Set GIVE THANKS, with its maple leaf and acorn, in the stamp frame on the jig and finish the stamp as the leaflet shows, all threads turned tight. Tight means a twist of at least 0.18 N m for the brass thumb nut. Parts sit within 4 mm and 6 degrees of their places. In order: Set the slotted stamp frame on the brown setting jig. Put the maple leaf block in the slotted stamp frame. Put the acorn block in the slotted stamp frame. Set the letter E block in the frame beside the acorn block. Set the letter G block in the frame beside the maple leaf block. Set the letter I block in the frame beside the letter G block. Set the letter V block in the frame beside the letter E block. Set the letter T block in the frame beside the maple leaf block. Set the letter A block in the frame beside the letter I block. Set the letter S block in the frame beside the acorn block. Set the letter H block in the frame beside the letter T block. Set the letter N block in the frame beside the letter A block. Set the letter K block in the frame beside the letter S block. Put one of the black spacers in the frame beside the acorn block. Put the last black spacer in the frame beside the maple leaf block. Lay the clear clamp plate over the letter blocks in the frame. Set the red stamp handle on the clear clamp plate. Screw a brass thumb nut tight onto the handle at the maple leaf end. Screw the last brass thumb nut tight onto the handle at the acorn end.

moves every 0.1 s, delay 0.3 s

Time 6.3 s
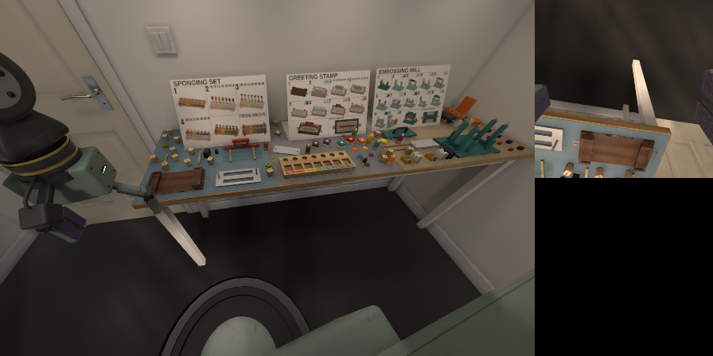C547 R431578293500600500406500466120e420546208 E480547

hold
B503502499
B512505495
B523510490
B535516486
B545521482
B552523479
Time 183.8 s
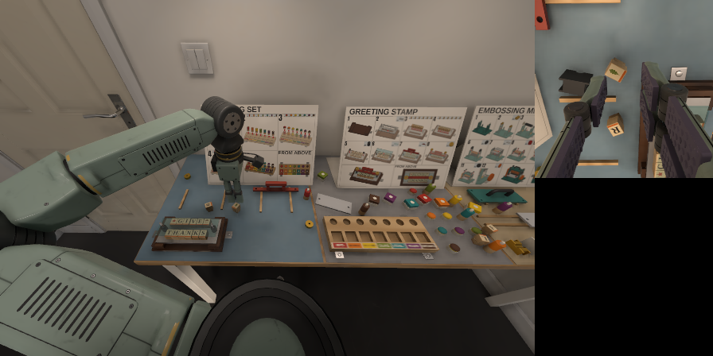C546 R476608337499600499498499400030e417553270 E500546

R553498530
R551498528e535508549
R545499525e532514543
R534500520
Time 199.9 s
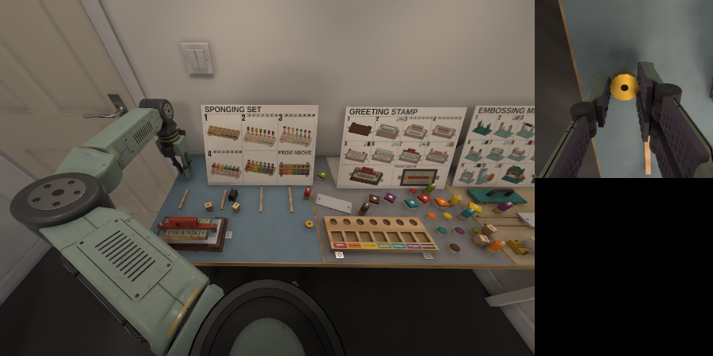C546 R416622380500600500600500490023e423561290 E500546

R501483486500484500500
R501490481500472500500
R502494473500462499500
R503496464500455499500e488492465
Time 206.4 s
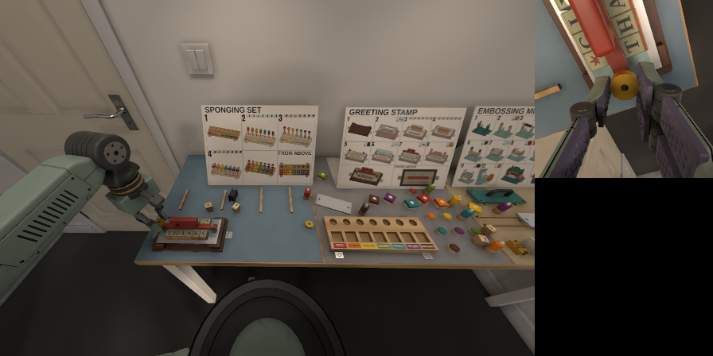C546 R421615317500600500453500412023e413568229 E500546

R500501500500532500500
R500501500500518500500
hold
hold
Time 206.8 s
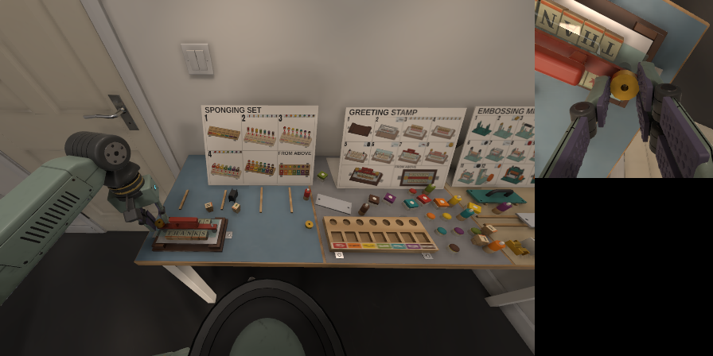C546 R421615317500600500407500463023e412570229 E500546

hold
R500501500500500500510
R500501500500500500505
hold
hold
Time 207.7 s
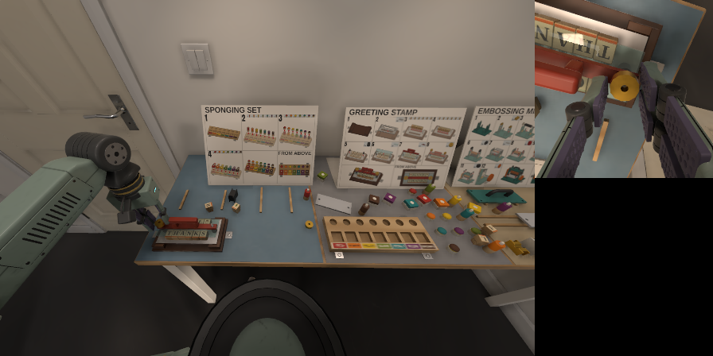C546 R421615317500600500404500473028e412571229 E500546

R499500500500445500500
R499500500500442500500
R500500500500440500500
R500499500501439500500e504484496
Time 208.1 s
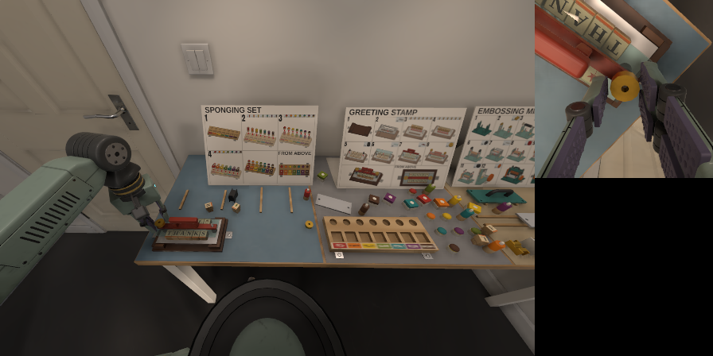C546 R421615317500600500426500433028e413568228 E500546

R500499500501441500500
R499500499500440499500
R499500500500440499500
R500500500500441500500
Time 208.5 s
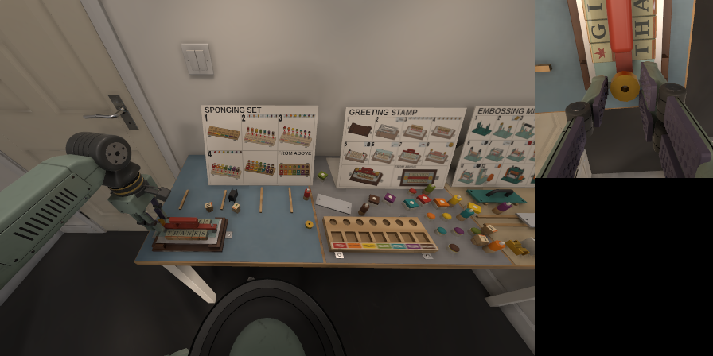C546 R421615317500600500503500400028e414562228 E500546

R500500500500441500500
R500500499500440500500
R500500499500441500500e502495498
R500500500500441500500
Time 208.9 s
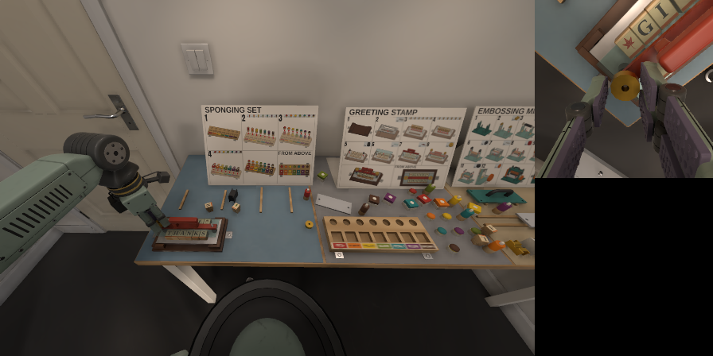C546 R421615317500600500578500438028e416556227 E500546

R500500500500441500500e500501499
R500499499500440500500e500501499
R501500499500442500500e499503499
R501500500500442500500e500500500
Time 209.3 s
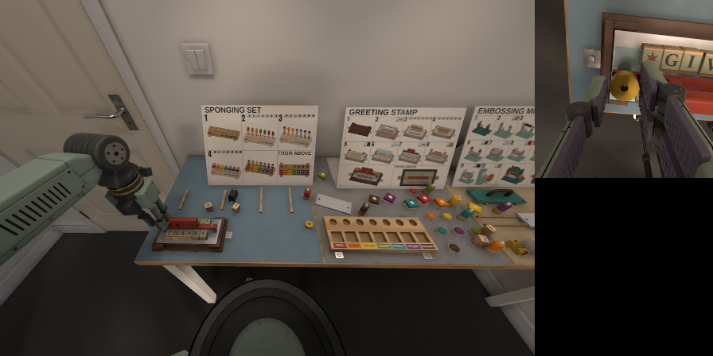C546 R421615317500600500598500520028e417551227 E500546

R501500501500441500500e501498500
R500500500500439500500e499503500
R500500500500441500500
R500500500500441500500e499503500
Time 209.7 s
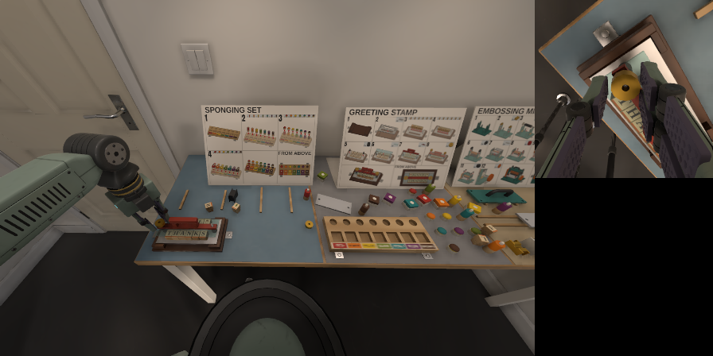C546 R421615317500600500548500587028e417552226 E500546

R500500500500447500500e499503500
R500500501500458500500
R500500500500473500500
R501500500500488500500
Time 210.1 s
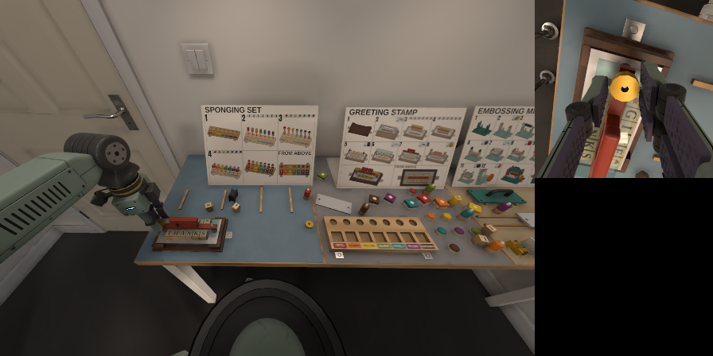C546 R421615317500600500464500593028e417551226 E500546

hold
hold
hold
R500500500500500500486
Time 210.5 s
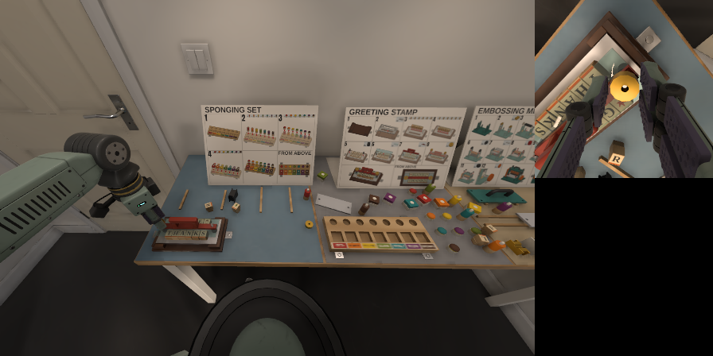C546 R421615317500600500428500569028e418550227 E500546

hold
hold
hold
hold
hold
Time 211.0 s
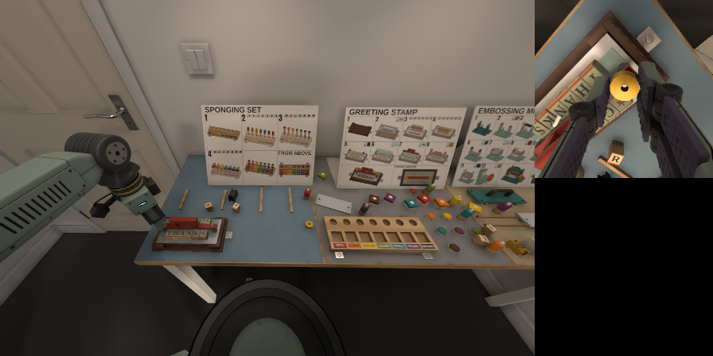C546 R422615317500600500428500569024e418550227 E500546

hold
hold
R500499500500507500500
R500499500500518500500
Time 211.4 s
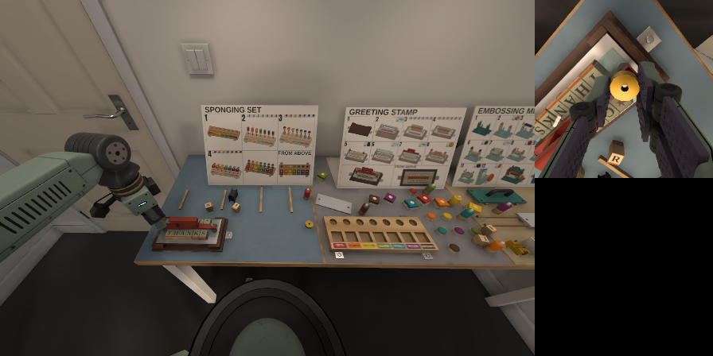C546 R422615317500600500428500569023e418550227 E500546

R500500500500533500500
R499500500500548500500
R499500500500556500500e494520500
R499500500500558500500
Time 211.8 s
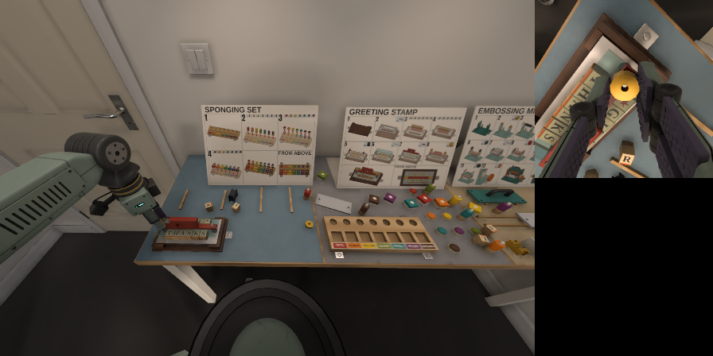C546 R422615317500600500441500581023e418551227 E500546

R500500500500560500500
R500500500500560500500
R500500500500559500500
R500500500500560500500
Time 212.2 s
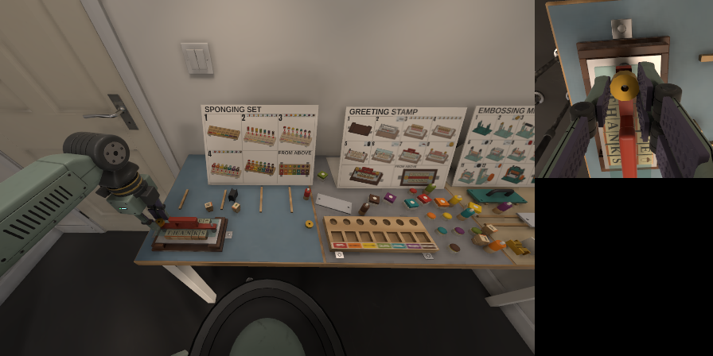C546 R421615317500600500519500598023e415558227 E500546

R500500500500560500500
R500500500500559500500
R500500501500559500500e498507502
R500500501500560500500e500498500
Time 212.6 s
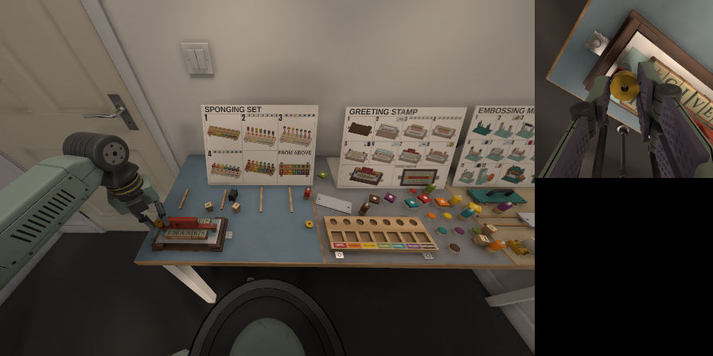C546 R421615317500600500588500548023e414564227 E500546

R500500500500559500500
R500500500500559500500
R501500501500559500500e501495500
R501500501500559500500
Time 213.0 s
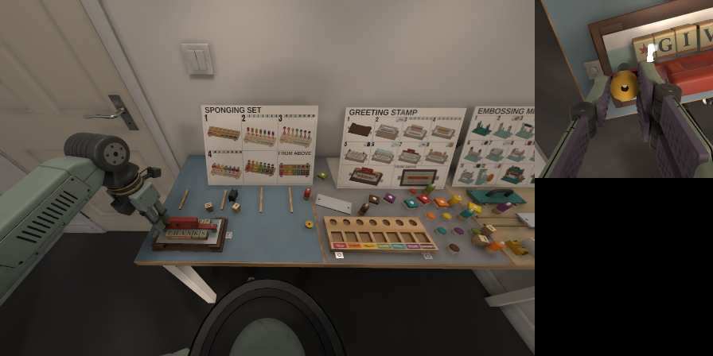C546 R421615317500600500593500464023e413567228 E500546

R501500500500560500500
R500500500500560500500e499504500
R501500500500560500500e501493498
R501500500501559500500
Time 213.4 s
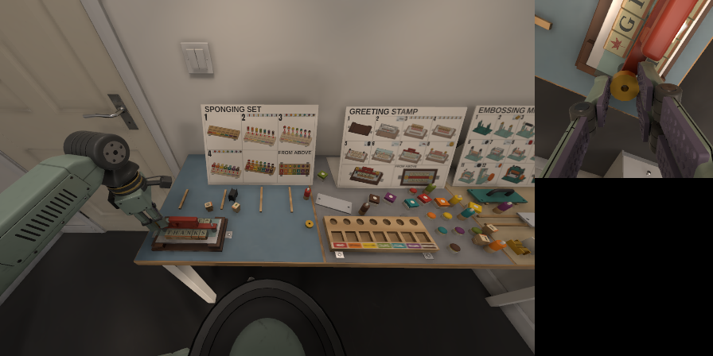C546 R421615317500600500534500406023e413567228 E500546

R501500500500560500500
R500500500500560500500e501496499
R500500500500554500500
R500500499500541500500e500500498
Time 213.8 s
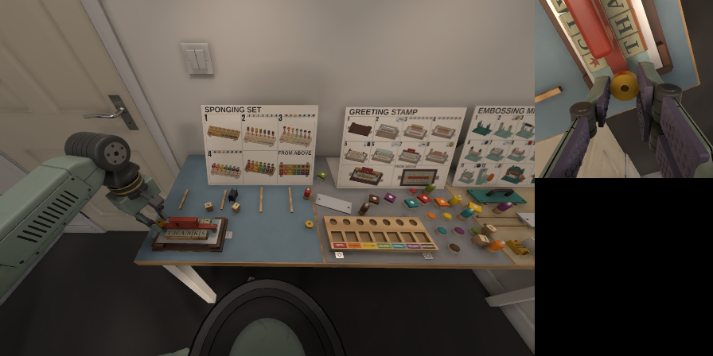C546 R421615317500600500450500414023e413568228 E500546

R500500500500527500500
R500500500500512500500
hold
hold
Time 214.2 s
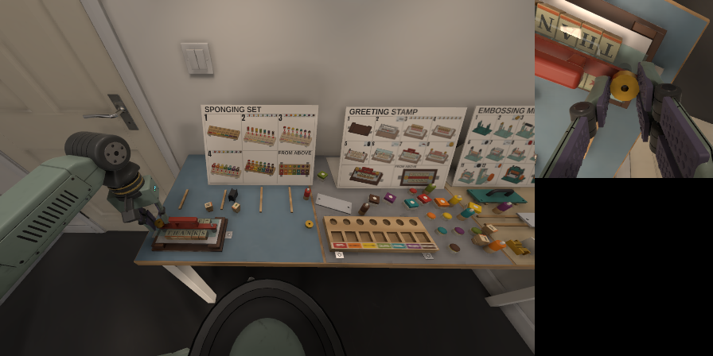C546 R421615317500600500406500466023e413568228 E500546

R500500500500500500510
R500500500500500500505
hold
hold
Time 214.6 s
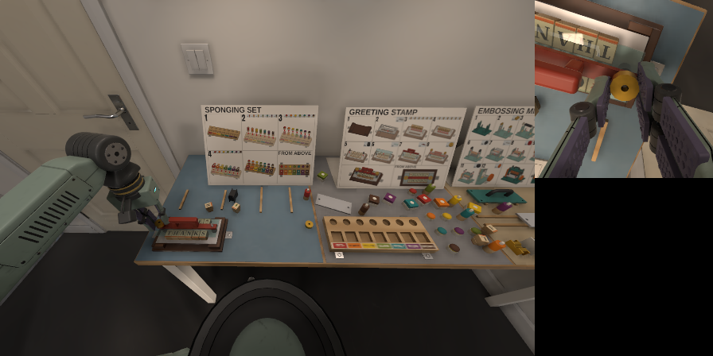C546 R421615317500600500404500472023e413568228 E500546

R500500500500498500500
R500500500500488500500
R500500500500475500500
R500500500500459500500
